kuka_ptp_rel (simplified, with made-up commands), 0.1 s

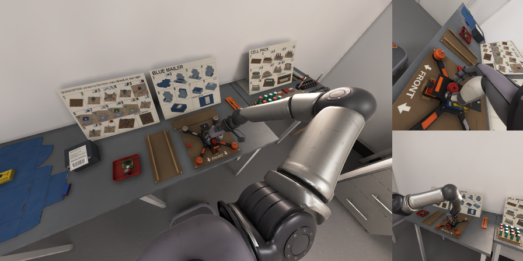R joints 137 61 4 109 -20 -29 -94, 401 -242 72, 0 -1 -100, 31 95 -1, 31, tips 13 17 104, 20 61 106, 5 61 106, -8 34 56. Torso joints 813. Base. Head -22 55. Camera 117 -30 665, 53 -21 -82, -38 -93 0

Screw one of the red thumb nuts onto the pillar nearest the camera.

PTP_REL {A1 -4.31, A2 -3.34, A3 3.93, A4 -4.33, A5 -1.42, A6 -7.75, A7 -7.76}
GRIP(31.4)
